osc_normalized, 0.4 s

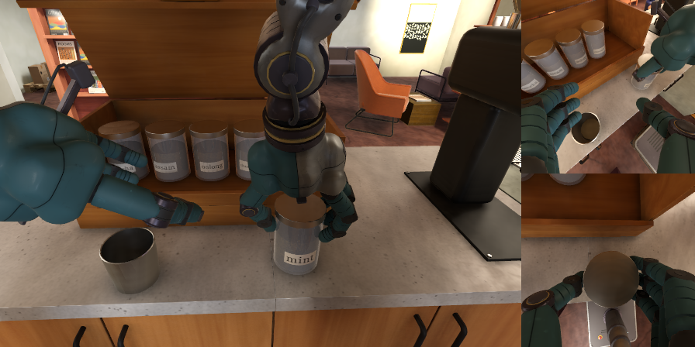R 589 107 116, 31 -14 -94, -6 -99 13, 90, tips 0 -57 231, 37 53 234, 0 61 235, -37 48 234. L 538 362 226, 61 -44 -65, -61 -79 -4, 126, tips 0 78 232, 37 -76 235, 0 -76 235, -37 -76 234. Camera 147 214 487, 86 -6 -51, -7 -100 0

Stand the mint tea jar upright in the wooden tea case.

[0.033, -0.002, 0.293, 0.000, 0.000, 0.000, 0.25, 0.000, 0.000, 0.000, 0.000, 0.000, 0.000, 0.000, 0.000, 0.000, 0.000, 0.000, 0.000, 0.000, 0.001, 0.000, 0.000, 0.000, 0.000, -0.26, 0.000, 0.000, 0.000, 0.000, 0.000, 0.000, 0.000, 0.000, 0.000, 0.000, 0.000, 0.000]
